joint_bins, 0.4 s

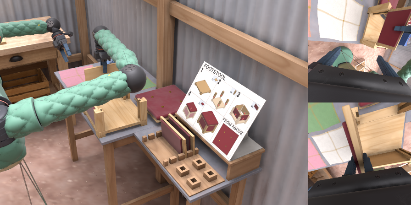R joints 101 11 -89 98 100 -91 90, 676 189 246, 0 0 -100, -5 -100 0, 21. L joints 85 94 -76 124 -54 70 -151, 550 437 251, 13 -64 -76, -1 -77 64, 110. Torso joints 591. Base. Camera 69 -1431 1103, 42 74 -53, 87 -49 1

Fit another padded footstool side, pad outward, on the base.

126 128 127 129 126 129 128 0 128 128 128 128 128 128 128 255 128 128 128 128
